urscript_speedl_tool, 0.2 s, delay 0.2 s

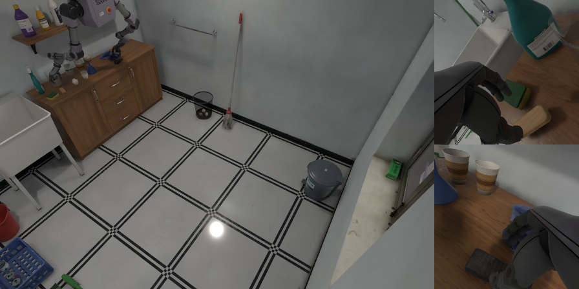R -1126 1414 2732, -11 94 -32, -94 0 33, 59, tips 15 10 124, 24 84 126, 5 84 125, -11 40 66, -27 38 59. L -1525 1373 2159, 12 98 -13, 75 0 66, 52, tips 15 -13 124, 23 -80 126, 5 -80 125, -11 -40 66, -27 -38 59. Base. Camera 1492, -1 72 69, 100 1 0

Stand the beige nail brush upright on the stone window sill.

speedl(in_tool([-0.015, -0.007, 0.088, 0.00, 0.00, 0.00]), a=5) # right
rq_move(99) # right
set_thumb([0.000, 0.000, 0.000]) # right
set_index([0.000, 0.000, 0.000]) # right
set_middle([0.000, 0.000, 0.000]) # right
set_ring([0.000, 0.000, 0.000]) # right
set_little([0.000, 0.000, 0.000]) # right
speedl(in_tool([0.016, -0.004, 0.131, 0.00, 0.00, 0.00]), a=5) # left
rq_move(116) # left
set_thumb([0.000, 0.000, 0.000]) # left
set_index([0.000, 0.000, 0.000]) # left
set_middle([0.000, 0.000, 0.000]) # left
set_ring([0.000, 0.000, 0.000]) # left
set_little([0.000, 0.000, 0.000]) # left
set_base([0.000, 0.000, 0.00])
